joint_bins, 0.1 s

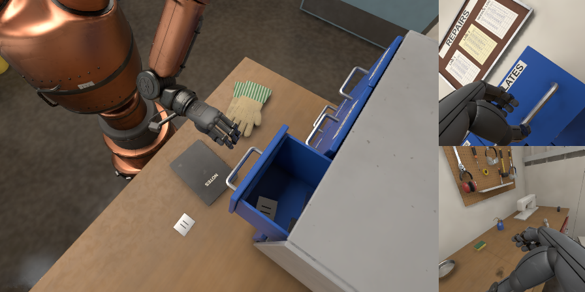R joints -8 26 -7 128 -12 -33 56, 540 -85 478, 41 72 -55, 86 -51 -2, 81, tips 13 -10 103, 18 89 104, 3 90 105, -11 90 102. L joints 54 58 25 120 3 -94 -37, 483 444 311, 49 53 -69, -50 -48 -72, 30, tips 13 -18 104, 18 -61 105, 3 -61 105, -10 -62 102. Torso joints 410. Camera 699 405 793, -40 5 -92, 14 99 -1

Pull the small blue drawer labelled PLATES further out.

128 128 128 128 128 128 128 255 128 128 128 128 128 128 128 128 128 128 128 128 127 128 128 127 128 128 128 96 128 128 128 128 128 128 128 128 128 128 128 128 128
